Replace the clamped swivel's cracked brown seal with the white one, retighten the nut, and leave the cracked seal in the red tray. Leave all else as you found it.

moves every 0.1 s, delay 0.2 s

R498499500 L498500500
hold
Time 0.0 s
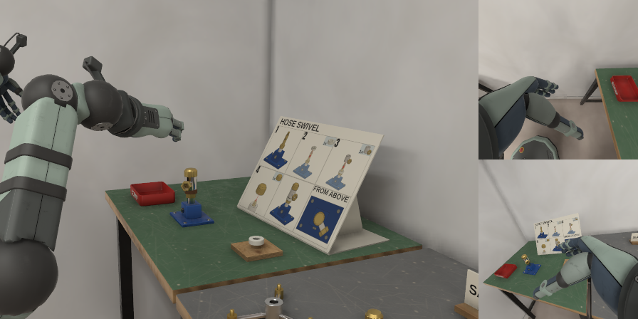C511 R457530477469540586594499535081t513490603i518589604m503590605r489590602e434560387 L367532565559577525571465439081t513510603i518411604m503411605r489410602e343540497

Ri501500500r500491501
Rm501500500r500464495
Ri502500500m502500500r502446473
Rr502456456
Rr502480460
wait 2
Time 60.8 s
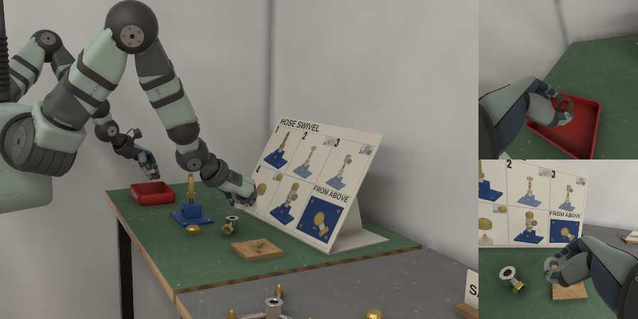C511 R497580543501580560600500499017t512519604i512560605m505537554r492535548e449484481 L433590635547587487472500404018t512482604i513442605m505462553r491464547e363493620

R471482539501484500500
R470485540500484501500
R470489540500484501500
R471493539500487500500
R474498534500492500500
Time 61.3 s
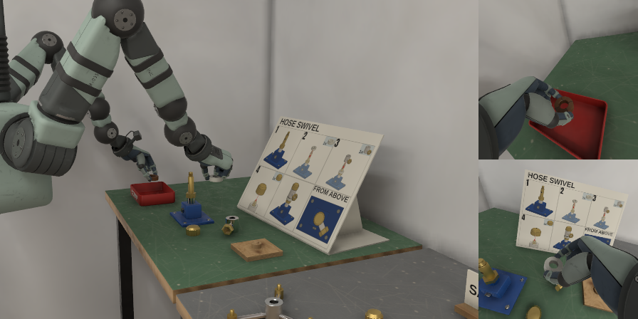C511 R481570563484580558596500527017t512519604i512560605m505538553r492536547e443479490 L432591636546588487474500404018t512482604i513442605m505462553r491464547e363493621

R479501526501496500500
R485502518
R491501510
R496500504500500500500
R498500501
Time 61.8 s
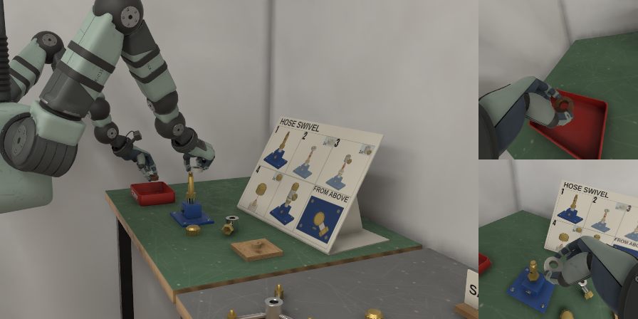C511 R471570578478580556593500537017t512519604i512560605m505538553r492536547e441478500 L432591636546588487474500404018t512482604i513442605m505462553r491464547e363493621

hold
R499500500
hold
hold
hold
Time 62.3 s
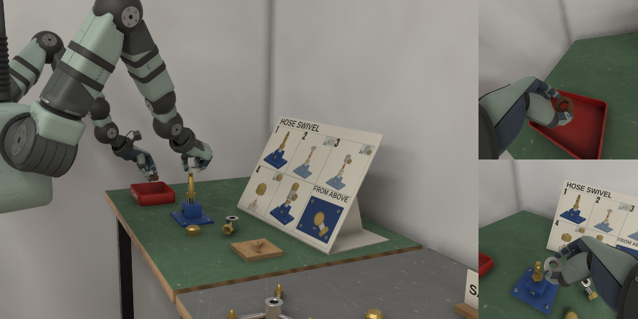C511 R470570579477580556593500537017t512519604i512560605m505538553r492536547e441478502 L432591636546588487474500404018t512482604i513442605m505462553r491464547e363493621

hold
hold
R499499498 L499499498
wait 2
L500500499
Lt503480494m500500499
R499500500
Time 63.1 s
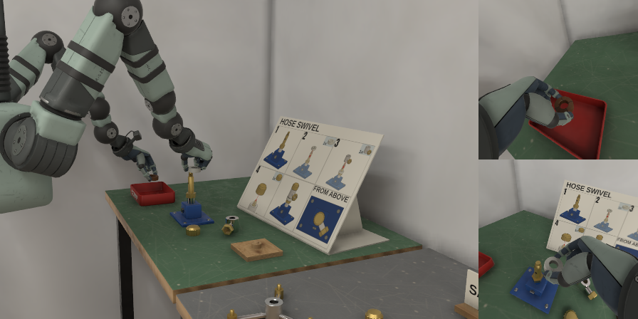C511 R470570579478580556593500537017t512519604i512560605m505538553r492536547e441478501 L432591636547588487474500404018t512482604i513442605m505462553r491464547e363493620

R497501504 L502506499500501499500
R495501509 L505514498
R495501512 L505523499500501500500
R494502513 L504526499
R494503512 L501523499
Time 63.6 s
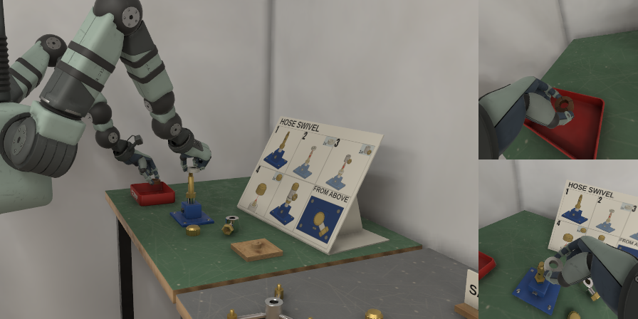C511 R469571581478580556593500537017t512519604i512560605m505538553r492536547e440478504 L434595635547587487473500404018t514482604i513441605m505463552r491464547e365496621

R494504510 L500517499
R496506505 L499510499
R498509501 L499505499
R500510499 L499502499
R500510499 Lt501480495
